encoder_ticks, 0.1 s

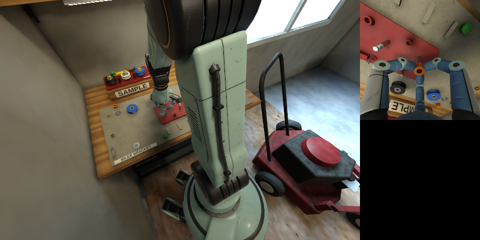R joints 38 4 124 9 44 -98, 276 -223 60, 0 0 -100, 59 81 0, 16, tips 0 -17 132, 13 8 132, -13 7 132. Torso joints 193. Base. Camera 10 144 574, 27 -54 -80, -90 -44 0
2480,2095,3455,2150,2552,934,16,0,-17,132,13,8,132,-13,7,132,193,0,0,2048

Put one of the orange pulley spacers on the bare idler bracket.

2477,2111,3464,2153,2527,931,1,0,-9,128,2,-1,123,-3,1,125,193,0,0,2048
